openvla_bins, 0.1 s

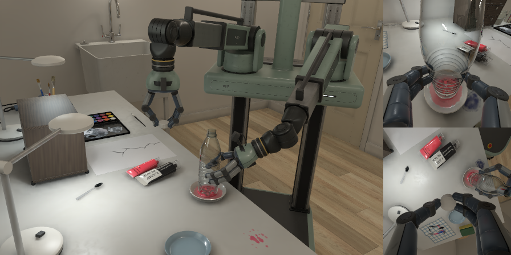R -79 -18 992, -3 92 39, 99 -1 11, 21, tips 0 -19 145, 12 18 146, -12 19 146. L 58 133 1077, -88 45 16, -3 -39 92, 55, tips 0 37 145, 12 -35 146, -12 -35 146. Camera 623, 2 -92 -39

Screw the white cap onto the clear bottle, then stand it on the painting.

138 126 128 128 115 123 12 128 128 128 128 128 128 128 128 128 128 128 128 128 128 128 81 128 128 128 128 128 128 128 128 128
